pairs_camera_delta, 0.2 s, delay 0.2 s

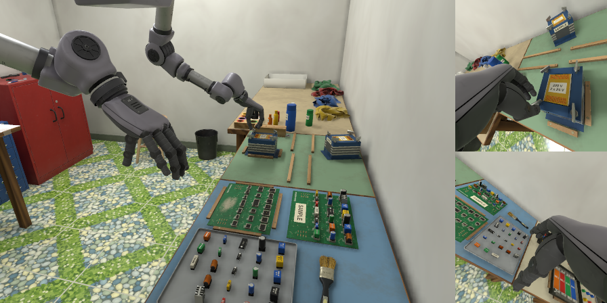R -141 24 573, 2 92 39, 96 9 -25, 96, tips 15 -12 123, 26 105 124, 5 106 125, -16 106 122, -40 102 103. L 119 -113 1332, 1 92 39, -90 18 -40, 19, tips 15 -29 125, 22 -64 126, 5 -64 125, -11 -40 66, -27 -38 59. Base. Camera 1316, -2 -92 -40

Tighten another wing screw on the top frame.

R: position x=+0 y=+0 z=+0 rotation rx=+0.1 ry=+0.0 rz=+0.0 thumb thumb_x=+0 thumb_y=+0 thumb_z=+0 | L: position x=+0 y=+10 z=+4 rotation rx=+0.5 ry=-0.8 rz=-0.5 grip=-1 thumb thumb_x=+0 thumb_y=-1 thumb_z=+0 index index_x=+0 index_y=+1 index_z=+0 middle middle_x=+0 middle_y=-1 middle_z=-1 ring ring_x=+0 ring_y=+0 ring_z=+0 little little_x=+0 little_y=+0 little_z=+0
